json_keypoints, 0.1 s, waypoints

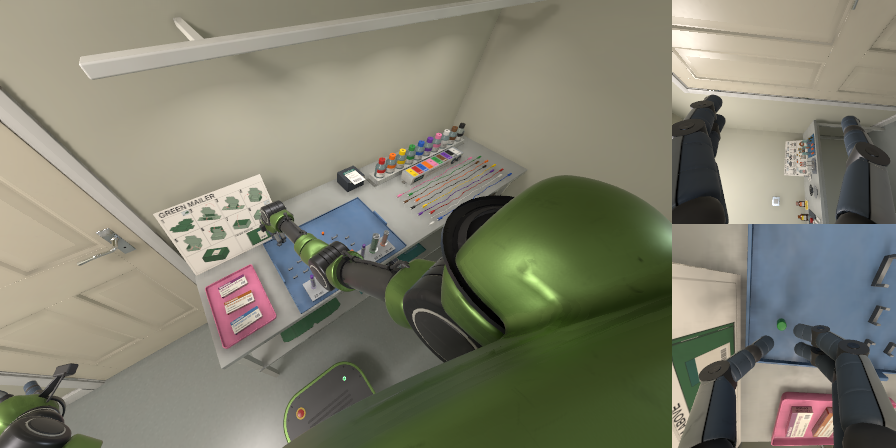R 722 -133 57, -7 -2 -100, -96 -27 7, 22, tips 0 -20 146, 12 19 147, -12 19 146. L 467 483 388, 83 56 0, 0 0 -100, 126, tips 0 75 145, 12 -74 147, -12 -74 147. Base. Head -33 52. Camera 98 -40 899, 52 -34 -78, -55 -84 0
{"right": {"points": [730.5, -130.0, 177.1, 742.3, -127.1, 55.9, 702.2, -138.2, 58.9], "thumb": [0.0, -20.0, 145.5], "index": [11.5, 18.9, 146.5], "middle": [-11.5, 18.6, 146.3]}, "left": {"points": [367.8, 416.3, 388.1, 467.3, 483.3, 314.9, 467.3, 483.5, 461.0], "thumb": [0.0, 75.2, 145.4], "index": [11.5, -74.1, 146.5], "middle": [-11.5, -74.1, 146.5]}, "base": [0.0, 0.0, 0.000], "head": [-0.579, 0.901]}

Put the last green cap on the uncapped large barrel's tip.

{"right": {"points": [729.3, -130.2, 173.1, 741.8, -127.2, 51.9, 701.4, -138.4, 54.8], "thumb": [0.0, -20.2, 145.3], "index": [11.5, 18.0, 146.5], "middle": [-11.5, 18.7, 146.3]}, "left": {"points": [367.4, 415.5, 389.5, 466.1, 482.7, 315.4, 467.8, 482.5, 461.5]}, "base": [0.1, 0.4, 0.000]}
